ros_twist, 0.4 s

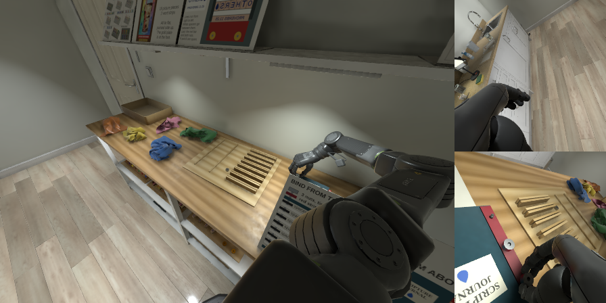R 186 -665 65, 0 0 -100, 76 65 0, 13, tips 14 33 124, 23 60 125, 6 63 126, -9 40 63, -21 39 57. L 275 380 344, 0 0 -100, -87 -50 0, 96, tips 15 12 123, 21 -106 124, 4 -106 125, -13 -107 122, -28 -104 102. Base. Head -43 39. Camera 52 -61 622, 57 -53 -62, -68 -73 0

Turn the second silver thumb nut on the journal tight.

right_twist: {linear: {x: 0.001, y: 0.004, z: 0.001}, angular: {x: -0.01, y: 0.00, z: -1.42}}
right_gripper: {position: 0.000}
right_thumb: {thumb_x: 0.003, thumb_y: 0.012, thumb_z: -0.003}
right_index: {index_x: -0.001, index_y: -0.007, index_z: -0.001}
right_middle: {middle_x: 0.000, middle_y: -0.006, middle_z: -0.004}
right_ring: {ring_x: 0.000, ring_y: 0.001, ring_z: -0.010}
right_little: {little_x: -0.001, little_y: 0.001, little_z: -0.005}
left_twist: {linear: {x: -0.001, y: 0.001, z: 0.000}, angular: {x: 0.00, y: 0.00, z: 0.00}}
left_gripper: {position: 0.096}
left_thumb: {thumb_x: 0.000, thumb_y: 0.000, thumb_z: 0.000}
left_index: {index_x: 0.000, index_y: 0.000, index_z: 0.000}
left_middle: {middle_x: 0.000, middle_y: 0.000, middle_z: 0.000}
left_ring: {ring_x: 0.000, ring_y: 0.000, ring_z: 0.000}
left_little: {little_x: 0.000, little_y: 0.000, little_z: 0.000}
cmd_vel: {linear: {x: 0.000, y: 0.000}, angular: {z: 0.000}}
head: {pan: 0.00, tilt: 0.00}
